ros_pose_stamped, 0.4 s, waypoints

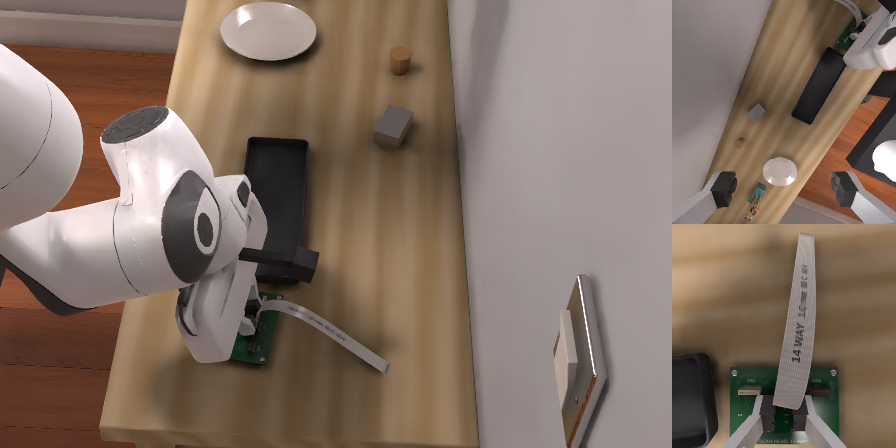R 495 69 28, 39 -5 -92, -14 -99 -1, 14. L 580 349 321, 7 -9 -99, -90 -44 -2, 80. Camera 559 -700 987, 2 69 -72, 100 3 6
right_pose: {position: {x: 0.4945, y: 0.0692, z: 0.0275}, orientation: {x: 0.977, y: -0.071, z: 0.199, w: 0.012}}
right_gripper: {position: 0.0140}
left_pose: {position: {x: 0.5798, y: 0.3491, z: 0.3211}, orientation: {x: 0.846, y: -0.529, z: 0.054, w: 0.021}}
left_gripper: {position: 0.0800}

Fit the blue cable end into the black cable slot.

right_pose: {position: {x: 0.4928, y: 0.0678, z: 0.0235}, orientation: {x: 0.978, y: -0.070, z: 0.198, w: 0.012}}
right_gripper: {position: 0.0000}
left_pose: {position: {x: 0.5798, y: 0.3493, z: 0.3211}, orientation: {x: 0.846, y: -0.529, z: 0.054, w: 0.021}}
